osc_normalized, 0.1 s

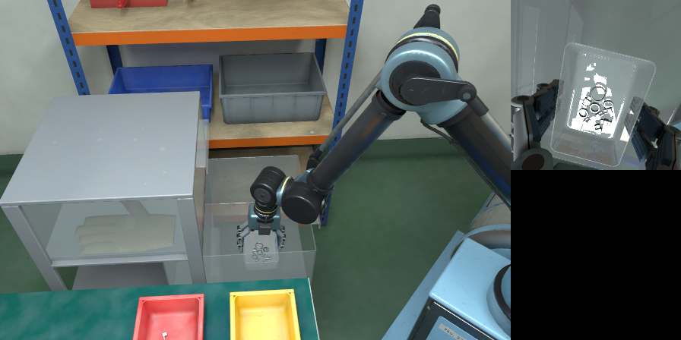R 451 -655 481, 4 -9 -100, -70 71 -9, 98. Camera 1043 -136 1513, -54 -49 -68, -67 75 -1

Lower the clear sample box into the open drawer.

[-0.003, -0.001, -0.014, 0.000, 0.000, 0.000, -0.50]
